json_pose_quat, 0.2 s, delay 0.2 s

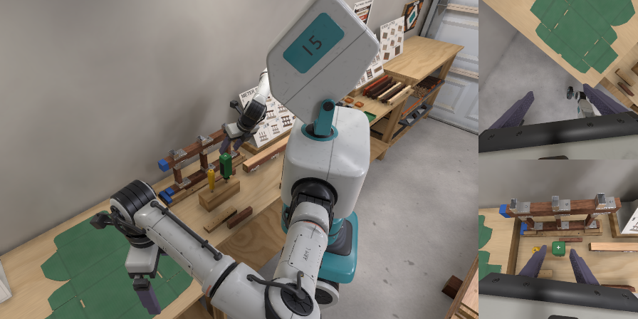R 413 -174 273, 45 -15 -88, -58 -80 -15, 60. L 346 456 382, 0 0 -100, 33 -94 0, 128. Base. Camera 63 718 1020, 25 -72 -64, -95 -32 -1
{"right": {"position": [0.413, -0.174, 0.273], "rotation": [0.000, 0.918, -0.313, 0.245], "gripper": 0.060}, "left": {"position": [0.346, 0.456, 0.382], "rotation": [0.001, -0.986, -0.169, -0.001], "gripper": 0.128}, "base": [0.000, 0.000, 0.000]}

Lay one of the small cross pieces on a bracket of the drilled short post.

{"right": {"position": [0.445, -0.245, 0.272], "rotation": [-0.151, 0.820, -0.527, 0.165]}, "left": {"position": [0.346, 0.455, 0.383]}}
